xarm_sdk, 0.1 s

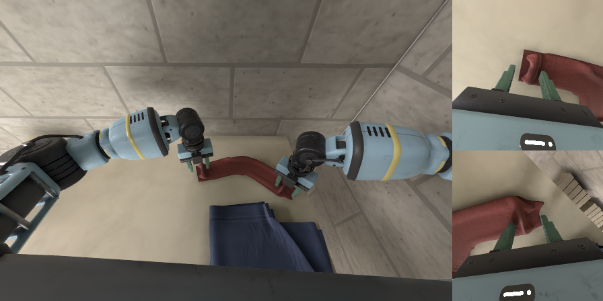R 455 -198 22, -1 0 -100, -61 -79 1, 53. L 518 124 41, 0 0 -100, 32 -95 0, 50. Base. Head 3 49. Camera 188 4 519, 66 3 -75, 5 -100 0
right.set_servo_cartesian([454.8, -198.0, 21.6, 179.6, 0.2, -37.6])
right.set_gripper_position(411)
left.set_servo_cartesian([518.5, 124.0, 41.1, 179.9, -0.1, 18.8])
left.set_gripper_position(390)
base.move(0.0, 0.0, 0.0)
head.move(2.9, 48.7)

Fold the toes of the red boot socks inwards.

right.set_servo_cartesian([454.8, -197.9, 18.1, 179.6, 0.2, -37.6])
base.move(-0.2, 0.0, 0.0)
head.move(2.8, 48.7)
